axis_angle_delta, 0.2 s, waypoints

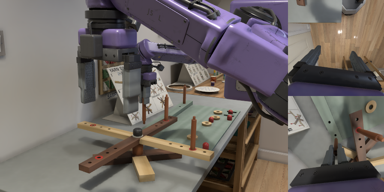R 521 -174 164, 0 0 -100, -97 25 0, 14. L 260 500 354, 0 0 -100, -98 21 0, 94. Base. Camera -24 935 490, 43 -87 -24, -90 -44 0

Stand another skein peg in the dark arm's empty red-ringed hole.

right position: -0.1 5.7 3.5; rotation: 0.00 0.00 1.00 5.0; gripper: 0.0
left position: 0.0 0.1 0.0
base: 0.0 0.0 0.0
